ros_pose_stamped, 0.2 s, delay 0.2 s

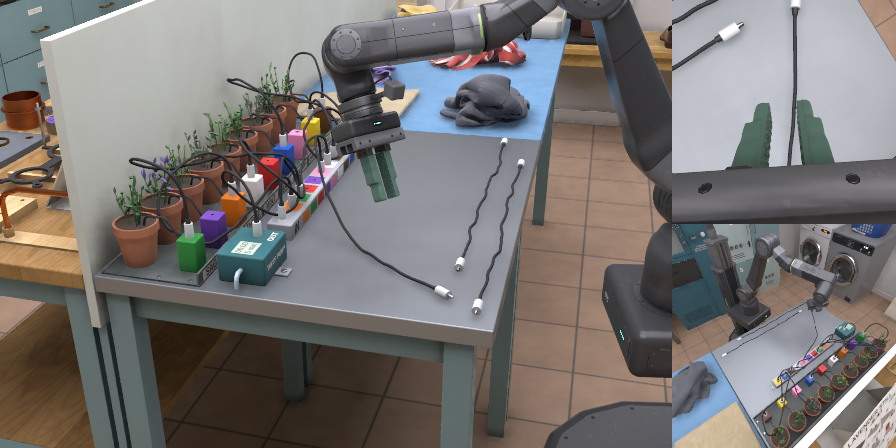R 579 100 117, -29 36 -89, 65 75 10, 20. Base. Camera 535 1300 640, 9 -90 -43, -100 -9 -3
pose: {position: {x: 0.5790, y: 0.0999, z: 0.1173}, orientation: {x: -0.328, y: -0.914, z: -0.126, w: 0.204}}
gripper: {position: 0.0197}
base: {forward: 0.0000, left: 0.0000, turn_left: 0.000}

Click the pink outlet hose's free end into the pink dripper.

pose: {position: {x: 0.5416, y: 0.1608, z: 0.0748}, orientation: {x: -0.369, y: -0.851, z: -0.165, w: 0.336}}
